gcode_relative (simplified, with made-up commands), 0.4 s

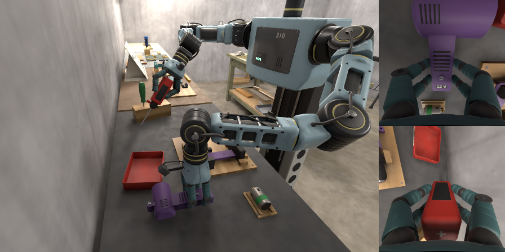R 513 -139 221, 63 14 -76, 77 -24 59, 33, tips 19 -25 130, 19 24 130, -19 24 130, -19 -27 130. L 549 241 53, -1 0 -100, -18 -98 0, 33, tips 19 24 130, 19 -25 130, -19 -25 130, -19 24 130. Base. Camera 727 577 489, -37 -79 -49, -91 42 1

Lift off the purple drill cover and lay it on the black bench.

T1 G91 G1 X0.0 Y0.0 Z0.0 A0.0 B0.0 C0.0 S18.4
T2 G91 G1 X0.6 Y0.1 Z-26.0 A-0.1 B0.1 C0.0 S18.7
